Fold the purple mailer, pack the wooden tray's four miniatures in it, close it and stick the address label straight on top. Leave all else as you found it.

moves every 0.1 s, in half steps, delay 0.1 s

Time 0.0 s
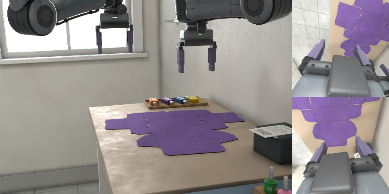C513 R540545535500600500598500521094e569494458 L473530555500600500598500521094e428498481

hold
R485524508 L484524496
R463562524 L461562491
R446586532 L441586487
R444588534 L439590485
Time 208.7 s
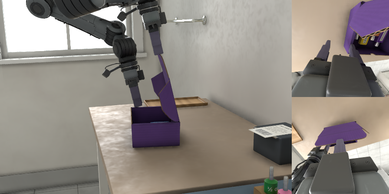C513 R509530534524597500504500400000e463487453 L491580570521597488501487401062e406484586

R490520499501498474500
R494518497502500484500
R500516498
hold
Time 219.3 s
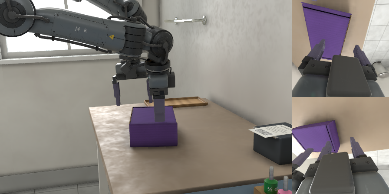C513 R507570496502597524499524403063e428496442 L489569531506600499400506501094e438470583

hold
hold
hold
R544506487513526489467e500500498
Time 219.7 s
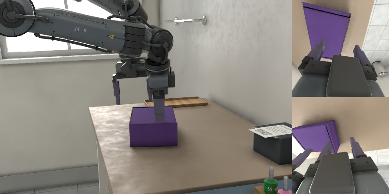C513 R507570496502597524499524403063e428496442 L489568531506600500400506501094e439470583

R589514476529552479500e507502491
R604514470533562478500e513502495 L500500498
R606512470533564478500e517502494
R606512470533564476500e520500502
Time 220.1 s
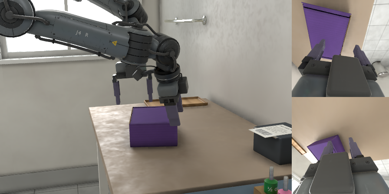C513 R522572492522591535473540413046e429496441 L489568530506600499400506501094e439470583

R607512464533562476500e525498513
R605510464533564476500e535498508
R605510462533564476500
R604510458533564474500
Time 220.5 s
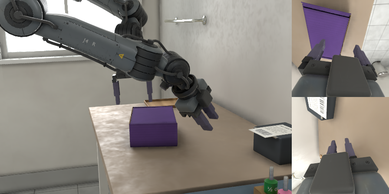C513 R545575485555575537448566446030e436496442 L488568531506600500400506501094e439470583

R595508463531558475500
R557506476518536486500
R519502490
hold
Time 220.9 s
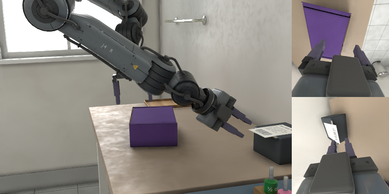C513 R564576477578558525445582482030e448493447 L489568531506600500400506501094e439470583

R500500500500502500500
hold
hold
R528510503
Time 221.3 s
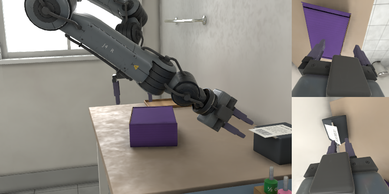C513 R565576477578557524445582483030e449493448 L489568531506600500400506501094e439470583

R553516508500500500470
R557508511
R537508510
R513508506
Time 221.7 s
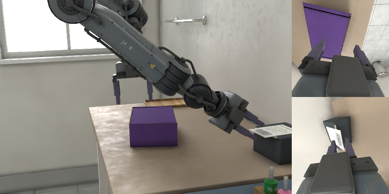C513 R574578479579557524446582483030e463489447 L489568531506600500400506501094e439470583

hold
R500500500
R498504500
hold
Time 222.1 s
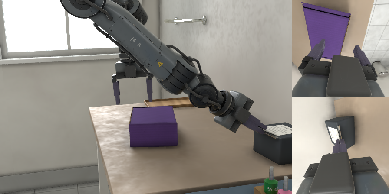C513 R576577480580556524447583483001e467487447 L488568531506600500400506501094e438470583

hold
hold
hold
R488500497 L511502525498466502460
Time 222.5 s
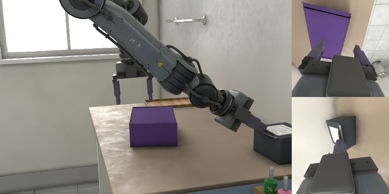C513 R576577480580555524448584484000e466488447 L489568531506600500400506501094e439470583

R484478496 L522502553498432502460
R480442496 L519504559498426502460
R485412494e414526498 L520504549496432500460
R475410505500494500500e423526471 L526502551496432500460
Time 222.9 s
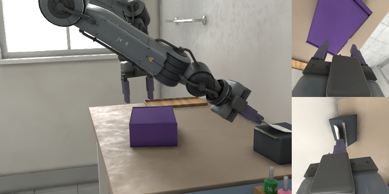C513 R573568479578557524445582483000e456491449 L493569541505600500410504456066e436472584

R455428527500482500500e432520466 L526502555496426500460
R431454552500466500500 L525504559496422500460
R411480574500452500500 L527504562496420500460
R400496583500446498500 L527504560496420500460e500500498
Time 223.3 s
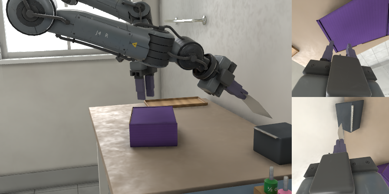C513 R561555487573558538449582473000e440496443 L499570554505600500449502414036e433473585

R395502584502442498500 L529502560496420500472e504498496
R393504586502442500500 L523500547498438500500e504500496
R393504586500442500500 L510502521498472500500
R392504584500442500500 L502500504500494500500
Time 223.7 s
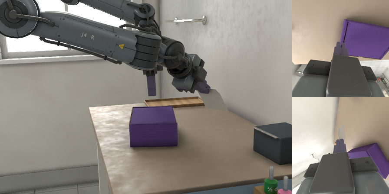C513 R539555505551557564465582455000e433497437 L504570564505600500498500400000e433473584

R390502582500442502500
R390502582502440502500
R390502582502440500500
R408512566500452500500
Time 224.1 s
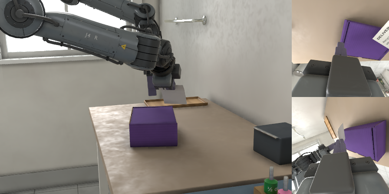C513 R515555524519557580487582444000e435497435 L504570565505600500499500400000e433473584

R441528543500468502500
R469528523500482502500
R491514507
hold
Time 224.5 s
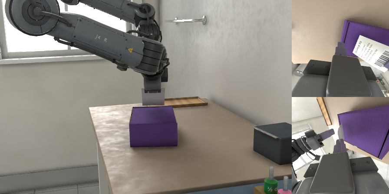C513 R503559532502558582499582442000e441497437 L504570565505600500498500400000e433473584

hold
hold
R500514500
R498530496 L499502494
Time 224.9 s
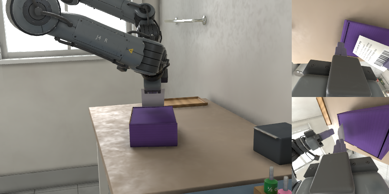C513 R503560532502558582499582442000e442497437 L504570565505600500498500400000e433473584

R500538486 L498506462
R501538478 L498510427
R499540474 L501514409
R499542478 L500518413
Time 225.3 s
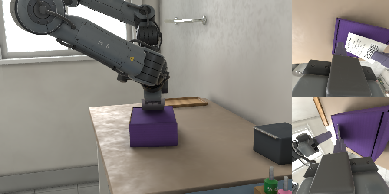C513 R503568529502558582499582442000e444496436 L504572554505600500498500400000e434475581

R500540480 L500524417
R502536482500500500513 L497530423
R501522490 L498534451
L500534484
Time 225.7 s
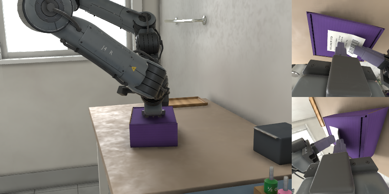C513 R503576525501557582499582443001e448496435 L503577536505600500498500400000e437479570

L502520502
hold
R498500498
hold
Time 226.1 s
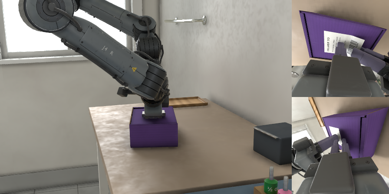C513 R503576525502558582499582442013e449496436 L504580535505600500498500400000e438479567

hold
hold
R499486478 L500508502500500498540
R499470454500500500537 L500508502500500498540
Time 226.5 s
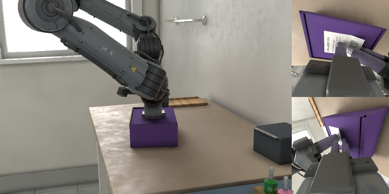C513 R503576524501557582499582443013e448496435 L504580535505600500498500400000e438479567

R498458433 L498508504500500500540
R494446429 L498508504500500500540
R480442431 L498508504500500498540
R467440438 L497508506500500498540
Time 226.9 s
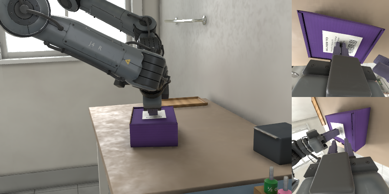C513 R502566509502558582499582442033e440497425 L504580535505600500498500400014e438479567

R454438446502500500500 L495508507500500500540
R453442454 L495508507500500500540
R469464472 L495508507500500500540
L495508507500500500529
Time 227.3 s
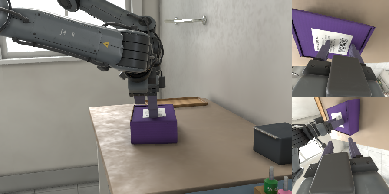C513 R493553498502558582499582442050e426497415 L504580535506600500498500400072e438479567

L497508510
hold
R498500502
hold
R498500502
R498500502
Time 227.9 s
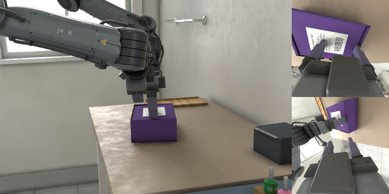C513 R493552498502557582499582443050e425497414 L504580535505600500498501400093e438479567

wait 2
R500500502500500500535 L499496508
L501486510
L504488519
L503498527
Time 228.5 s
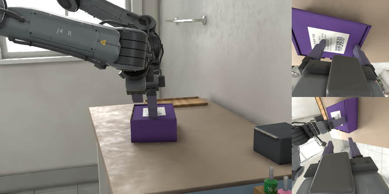C513 R492553498502557582499582443050e425497414 L504579536505600500498500400094e437479568

L500512520
L501518506
L500512498
L500506498
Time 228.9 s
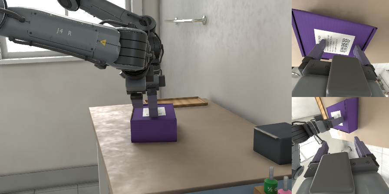C513 R492552498502557582499582443085e425497414 L504580540505600500498500400094e437479569

L500496500
L502488504
L502490518
L500498530
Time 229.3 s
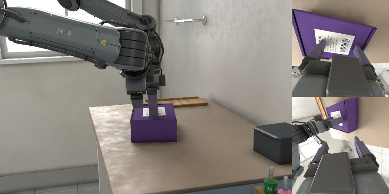C513 R492552498502557582499582443085e425497414 L504579540505600500498500400094e437479570

L499510522
L499516506
L500512498
L500504498
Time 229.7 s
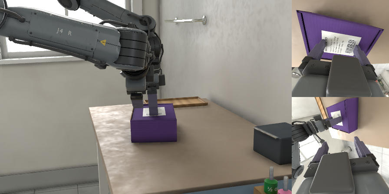C513 R492552498502557582499582443085e425497414 L504580545505600500498500400094e437478571

L500490498
L498468500e495494522
L487442511
L471426525500500498500
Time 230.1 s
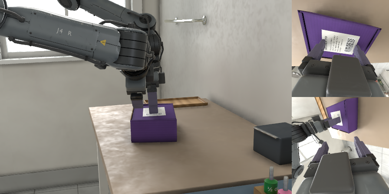C513 R492553498502557582499582443085e425497414 L504577545505600500498500400094e436478573

L453428539500500496500
R498500500 L442432548500500496500
L440434549500500496500
L444440546500500496500
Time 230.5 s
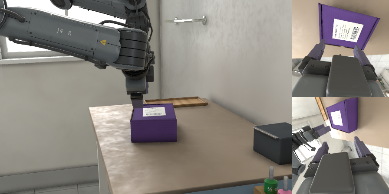C513 R492552498502557582499582443085e424497414 L495561552508600500498500400094e425476587

L464464528
hold
L500500500
L500500500
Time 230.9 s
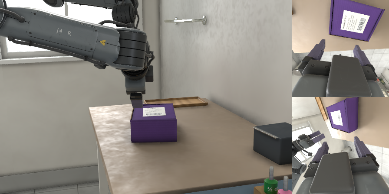C513 R492552498502557582499582443085e424497414 L487553559510599500498500400094e417474595

hold
hold
hold
R502500498
hold
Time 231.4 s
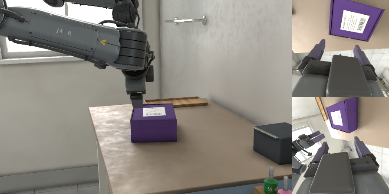C513 R492552498502557582499582443085e424497414 L487553559510599500498500400094e417474595

hold
hold
hold
hold
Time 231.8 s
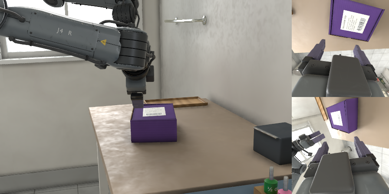C513 R493552498502557582499582443085e425497414 L487553559510600500498500400094e417474595

hold
hold
hold
hold
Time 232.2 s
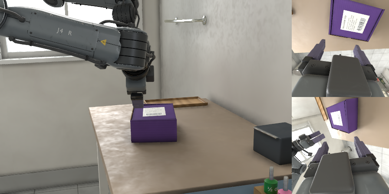C513 R493552498502557582499582443085e425497414 L487553559510600500498500400094e417474595

done
